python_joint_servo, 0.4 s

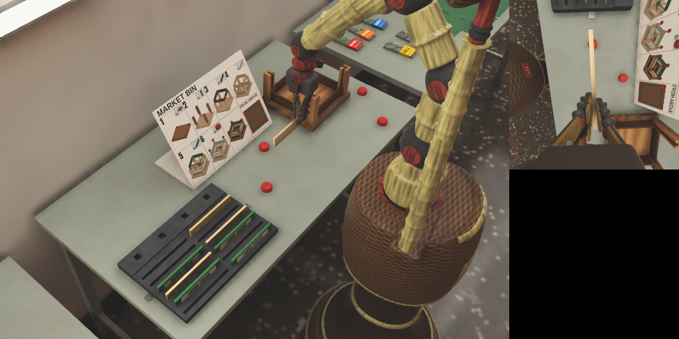R joints 15 -4 35 110 -1 38 -95, 449 -111 1037, 0 -1 -100, 99 -16 1, 7. Torso joints 290. Base. Camera -118 1140 2306, 34 -57 -75, -86 -50 0
arm.servo_j([0.256, -0.065, 0.618, 1.916, -0.013, 0.664, -1.658])
arm.gripper.move(0.007)
torso.move(0.290)
base.move(0.000, 0.000, 0.000)

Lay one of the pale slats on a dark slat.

arm.servo_j([0.462, 0.010, 0.577, 1.813, -0.045, 0.727, -1.840])
arm.gripper.move(0.000)
